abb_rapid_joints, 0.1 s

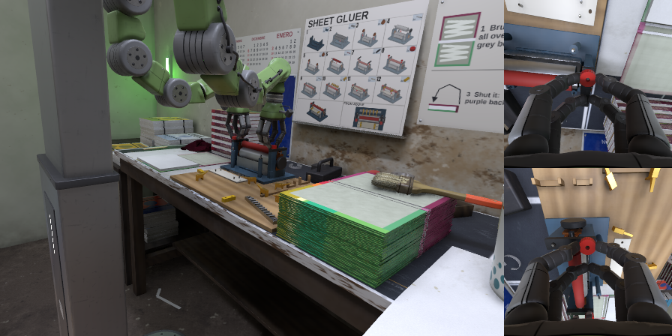R joints -26 12 40 57 132 137 -26, 518 36 999, 0 5 -100, -100 -2 0, 18, tips 18 -17 146, 18 17 146, -18 7 143, -18 -7 143. L joints 5 1 43 69 124 142 35, 532 245 1000, 5 1 -100, -11 99 0, 19, tips 19 17 147, 18 -18 147, -18 -9 144, -18 9 144. Torso joints 841. Base. Camera -251 -766 1185, 63 74 -25, 77 -64 5
T_ROB_R: MoveAbsJ [-26.1,11.8,39.9,57.0,131.5,137.0,-25.7], vmax, fine, tool0;
T_ROB_R: g_MoveTo 18.3;
T_ROB_R: Set_thumb [18.5,-17.5,146.0];
T_ROB_R: Set_index [18.4,16.9,146.1];
T_ROB_R: Set_middle [-18.4,6.7,143.1];
T_ROB_R: Set_ring [-18.4,-6.5,143.1];
T_ROB_L: MoveAbsJ [5.3,1.0,43.4,68.8,123.9,142.4,34.8], vmax, fine, tool0;
T_ROB_L: g_MoveTo 19.2;
T_ROB_L: Set_thumb [18.9,16.8,146.7];
T_ROB_L: Set_index [18.4,-18.4,146.6];
T_ROB_L: Set_middle [-18.4,-8.6,144.4];
T_ROB_L: Set_ring [-18.4,8.7,144.3];
Set_torso [841.0];
Set_base [0.0,0.0,0.0];

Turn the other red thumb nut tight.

T_ROB_R: MoveAbsJ [-25.9,14.2,34.4,61.4,130.3,137.0,4.8], vmax, fine, tool0;
T_ROB_R: g_MoveTo 3.6;
T_ROB_R: Set_thumb [18.6,-9.1,143.0];
T_ROB_R: Set_index [18.4,4.3,141.4];
T_ROB_R: Set_middle [-18.4,4.3,141.4];
T_ROB_R: Set_ring [-18.4,-4.2,141.3];
T_ROB_L: MoveAbsJ [4.8,-1.2,48.6,64.5,126.4,140.8,5.9], vmax, fine, tool0;
T_ROB_L: g_MoveTo 4.2;
T_ROB_L: Set_thumb [18.9,13.3,145.8];
T_ROB_L: Set_index [18.4,-13.5,145.1];
T_ROB_L: Set_middle [-18.4,-10.5,144.9];
T_ROB_L: Set_ring [-18.4,10.7,144.8];
Set_base [0.1,-0.1,0.0];
